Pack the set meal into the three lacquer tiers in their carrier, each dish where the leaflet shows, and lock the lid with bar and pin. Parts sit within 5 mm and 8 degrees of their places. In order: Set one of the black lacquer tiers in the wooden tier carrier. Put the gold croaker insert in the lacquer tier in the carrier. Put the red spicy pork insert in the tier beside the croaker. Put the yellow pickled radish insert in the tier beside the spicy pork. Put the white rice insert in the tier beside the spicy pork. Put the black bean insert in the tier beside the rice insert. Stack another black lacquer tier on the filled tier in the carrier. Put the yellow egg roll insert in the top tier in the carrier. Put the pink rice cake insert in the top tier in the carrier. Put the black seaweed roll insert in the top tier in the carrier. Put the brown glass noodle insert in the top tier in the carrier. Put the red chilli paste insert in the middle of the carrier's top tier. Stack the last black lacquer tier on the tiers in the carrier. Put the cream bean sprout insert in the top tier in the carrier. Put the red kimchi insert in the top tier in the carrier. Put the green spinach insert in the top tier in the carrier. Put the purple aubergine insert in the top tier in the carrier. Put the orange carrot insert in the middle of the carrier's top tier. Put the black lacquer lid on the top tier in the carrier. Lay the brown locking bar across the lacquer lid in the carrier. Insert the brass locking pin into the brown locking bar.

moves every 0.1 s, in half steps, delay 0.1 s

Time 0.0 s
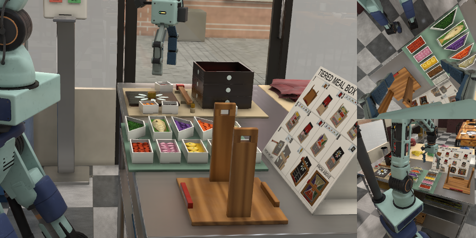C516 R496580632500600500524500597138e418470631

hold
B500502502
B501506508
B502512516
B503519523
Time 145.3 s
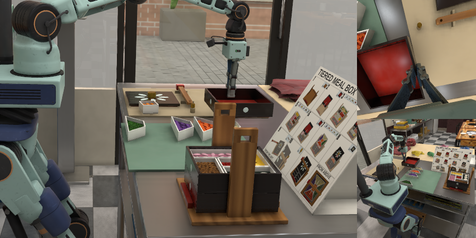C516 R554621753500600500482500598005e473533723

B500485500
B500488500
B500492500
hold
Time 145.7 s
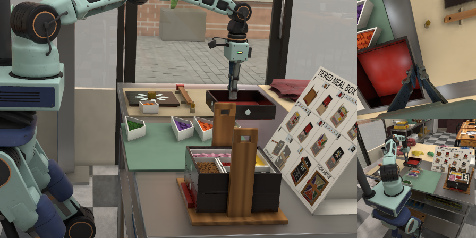C516 R554621747500600500482500598005e474533716

hold
hold
R493492488497498500500
R487484470499494498500
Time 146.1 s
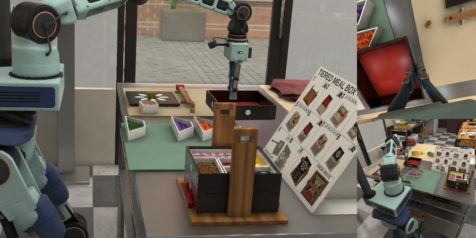C516 R554621747500600500481500598005e474533716

R475468444500490500500
R464456419498484501500
R457448402496482501500
R452444393496480501500
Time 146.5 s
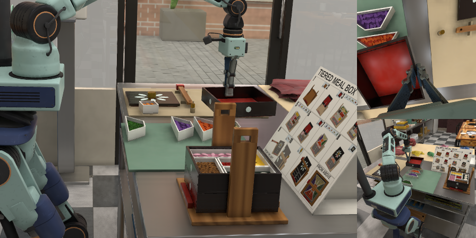C516 R548614733500600501472499596005e468518714

R450442390496480501500
R451442389497480502500e458422454
R453442388497478502500e460430453
R455442386496478501500e459434446
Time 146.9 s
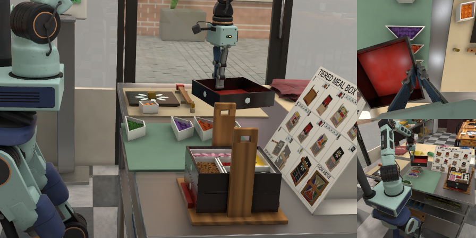C516 R537602709500600501458499591005e459498704

R453442385496480501500e458440441
R453444390497480502500e458448441
R452442386496480501500e456450441
R453442385496480501500e456456441
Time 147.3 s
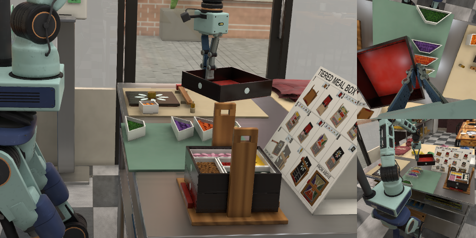C516 R527590685500600500444500583005e449484691

R453444385496478501500e456462441
R455446384497478502500e455468444
R454452382498480501500e459472446
R454462382497482500500e463478450
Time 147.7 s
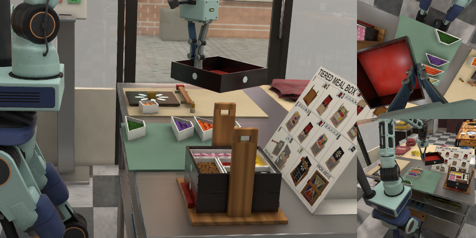C516 R516579660500600500431500572005e438475678

R454474379497482500500e469484456
R456484378496484501500e481492464
R455492376496484501500e489496468
R451496374497482500500e494498469
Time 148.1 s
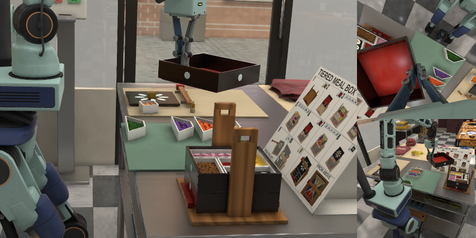C516 R506574634500600499422500562005e432471668

R451498379497482500500
R450498380497482500500
R449500378497484500500
R446506378497486500500
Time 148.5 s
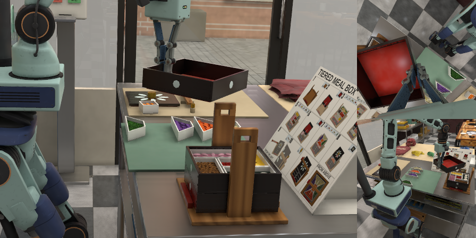C516 R495574608500600500414500551005e432471661

R449524386497480500500
R453546390496470498500
R463574405496462498500
R474596425497456500500
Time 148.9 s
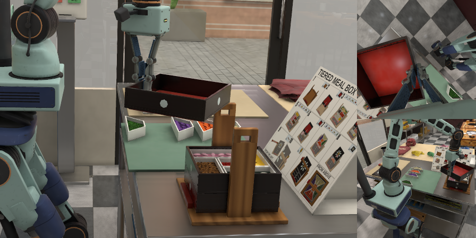C516 R484581583501600499406501534005e440474653

R482606443497454500500e555538444
R490596460498460497500e543536450
R494570479498470497500e524526462
R498538491498482497500e504510475
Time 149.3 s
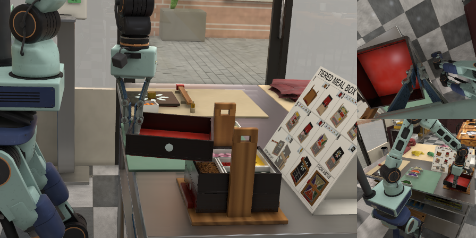C516 R480603571501600499400501504005e451482640

R502514499498490497500e495502486
Re495500494
R501498502
hold
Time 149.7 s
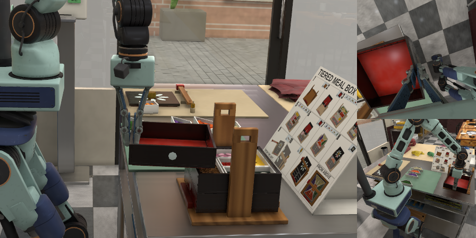C516 R480606571502600498400502497005e452484637

hold
R500498500502500499500
R506498501
R517500502503500498500
R526500505
